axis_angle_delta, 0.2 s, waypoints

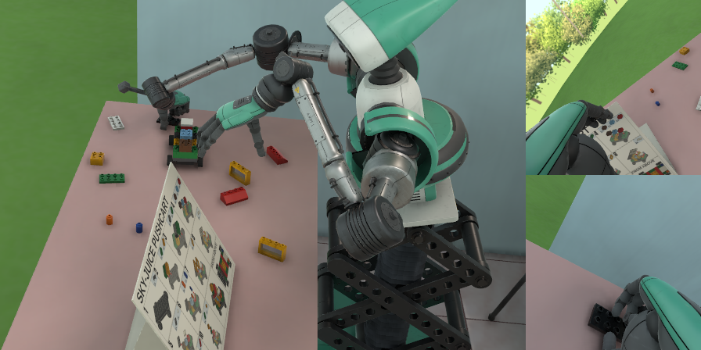R 625 -338 2, -5 -20 -98, -24 -95 21, 14, tips 16 22 107, 18 58 108, 6 43 71, -10 40 63, -21 39 57. L 416 269 322, 0 0 -100, -100 0 0, 96, tips 15 12 123, 21 -106 124, 4 -106 125, -12 -107 122, -28 -104 102. Base. Camera 350 1708 1251, 0 -82 -57, -100 -6 8

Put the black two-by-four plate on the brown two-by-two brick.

right position: -0.1 -0.1 1.0; rotation: -0.77 0.62 0.15 0.2; gripper: 0.0; thumb: 0.0 0.2 -0.1; index: 0.1 -0.6 -0.2; middle: 0.0 0.0 -0.2; ring: 0.0 0.0 -0.2; little: 0.0 0.0 -0.2
left position: 0.0 0.0 0.0
base: 0.0 0.0 0.0
